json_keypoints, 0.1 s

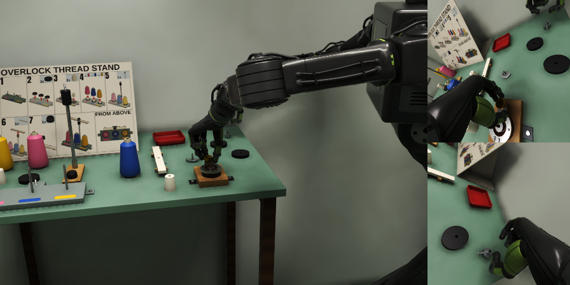R 518 -358 852, 9 -2 -100, 96 -25 9, 17, tips 17 25 107, 18 70 108, 6 44 74, -10 40 66, -22 39 60. L 517 -34 856, -1 0 -100, -82 57 1, 27, tips 15 -26 125, 24 -68 126, 6 -68 125, -10 -41 63, -21 -39 58. Base. Camera 285 1137 1332, 17 -92 -34, -98 -18 -1
{"right": {"points": [506.6, -355.8, 971.0, 499.7, -353.0, 849.8, 535.4, -362.4, 853.2], "thumb": [17.1, 24.6, 106.6], "index": [17.5, 69.6, 108.0], "middle": [6.4, 43.7, 74.1], "ring": [-9.9, 39.8, 65.9], "little": [-21.6, 39.0, 59.8]}, "left": {"points": [518.0, -34.4, 975.7, 497.5, -20.7, 855.9, 536.0, -47.2, 855.4], "thumb": [15.4, -25.9, 124.6], "index": [23.7, -67.7, 125.7], "middle": [5.8, -67.6, 125.3], "ring": [-9.6, -40.8, 63.4], "little": [-21.0, -38.6, 57.9]}, "base": [0.0, 0.0, 0.000]}

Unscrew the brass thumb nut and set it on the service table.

{"right": {"points": [506.4, -356.2, 971.5, 499.3, -353.3, 850.3, 535.6, -362.8, 853.8], "thumb": [16.7, 23.7, 106.4], "index": [18.2, 69.2, 107.3], "middle": [6.4, 43.7, 73.5], "ring": [-9.9, 39.8, 66.0], "little": [-20.6, 39.0, 59.5]}, "left": {"points": [519.3, -35.3, 976.4, 502.3, -17.4, 856.7, 532.3, -53.0, 856.2], "thumb": [15.3, -25.9, 124.6], "index": [23.6, -66.9, 125.6], "middle": [6.8, -67.6, 125.3], "ring": [-9.6, -40.7, 64.6], "little": [-20.7, -38.5, 58.1]}}
